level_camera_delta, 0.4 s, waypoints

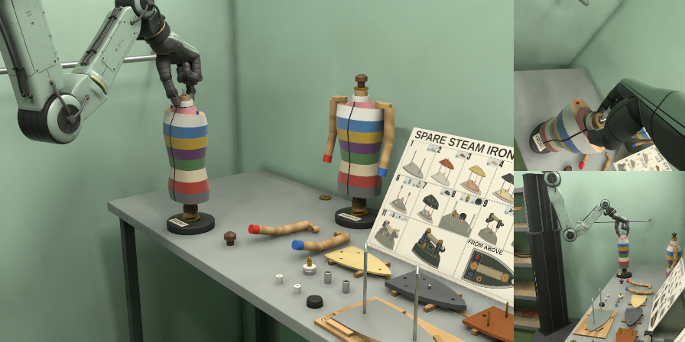R -186 261 1607, 18 98 -9, 48 -1 88, 24, tips 20 26 148, 20 84 150, 8 54 76, -14 51 68. Base. Camera 598, -1 27 96, 100 2 0

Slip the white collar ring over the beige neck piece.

R500503500500500500497t501500500i500501500m500500501r500500500 B500500500
